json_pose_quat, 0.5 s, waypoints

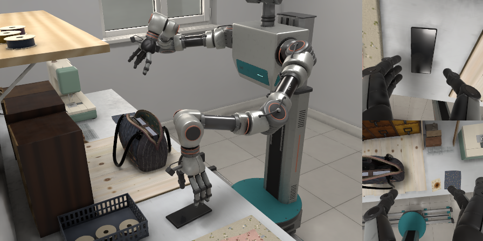R 626 -203 1082, 45 2 -89, 5 -100 0, 108, tips 0 -64 145, 23 102 129, 0 62 146, -23 102 129. L 694 493 836, 0 1 -100, 19 -98 -1, 89, tips 0 54 145, 23 -53 147, 0 -53 147, -23 -53 147. Base. Camera 1099 1370 1529, -36 -84 -41, -91 41 -4
{"right": {"position": [0.626, -0.203, 1.082], "rotation": [0.005, -0.972, -0.025, -0.232], "gripper": 0.108, "thumb": [0.000, -0.064, 0.145], "index": [0.023, 0.102, 0.129], "middle": [0.000, 0.062, 0.146], "ring": [-0.023, 0.102, 0.129]}, "left": {"position": [0.694, 0.493, 0.836], "rotation": [0.006, -0.995, -0.095, -0.001], "gripper": 0.089, "thumb": [0.000, 0.054, 0.145], "index": [0.023, -0.053, 0.147], "middle": [0.000, -0.053, 0.147], "ring": [-0.023, -0.053, 0.147]}, "base": [0.000, 0.000, 0.000]}

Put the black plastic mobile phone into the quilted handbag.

{"right": {"rotation": [0.005, -0.973, -0.025, -0.231], "gripper": 0.107, "thumb": [0.000, -0.063, 0.145]}, "left": {"position": [0.696, 0.496, 0.766], "rotation": [0.006, -0.995, -0.100, 0.000], "gripper": 0.090}}
